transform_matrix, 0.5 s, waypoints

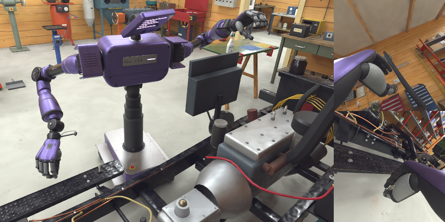R 279 -684 426, 13 -7 -99, 86 -50 14, 9, tips 26 60 218, 37 94 220, 7 96 219, -22 90 213, -48 94 191. L 566 631 1379, 92 -15 -37, -39 -7 -92, 66, tips 26 -36 218, 37 -128 220, 7 -127 219, -22 -129 213, -48 -132 191. Camera 1799 -675 1677, -77 43 -47, 46 88 5
right matrix: 0.500 0.856 0.129 0.279 0.866 -0.496 -0.066 -0.684 0.008 0.144 -0.989 0.426; gripper: 0.009; thumb: 0.026 0.060 0.218; index: 0.037 0.094 0.220; middle: 0.007 0.096 0.219; ring: -0.022 0.090 0.213; little: -0.048 0.094 0.191
left matrix: -0.110 -0.387 0.916 0.566 -0.986 -0.071 -0.148 0.631 0.122 -0.920 -0.374 1.379; gripper: 0.066; thumb: 0.026 -0.036 0.218; index: 0.037 -0.128 0.220; middle: 0.007 -0.127 0.219; ring: -0.022 -0.129 0.213; little: -0.048 -0.132 0.191

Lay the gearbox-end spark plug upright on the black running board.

right matrix: 0.482 0.866 0.137 0.303 0.876 -0.475 -0.080 -0.696 -0.004 0.159 -0.987 0.518; gripper: 0.000; thumb: 0.028 0.078 0.212; index: 0.036 0.083 0.216; middle: 0.007 0.088 0.216; ring: -0.022 0.091 0.213
left matrix: -0.111 -0.388 0.915 0.566 -0.986 -0.070 -0.150 0.631 0.122 -0.919 -0.375 1.379
